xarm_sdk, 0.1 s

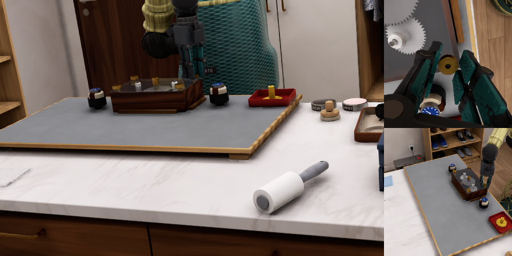R 652 72 123, 1 0 -100, -78 63 -1, 27. Camera 2530 615 540, -91 -28 -29, -25 96 -13
arm.set_servo_cartesian([651.8, 71.8, 122.5, -179.5, 0.3, -129.0])
arm.set_gripper_position(206)

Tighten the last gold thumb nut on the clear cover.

arm.set_servo_cartesian([652.2, 72.5, 123.9, -179.7, 0.1, -128.4])
arm.set_gripper_position(257)
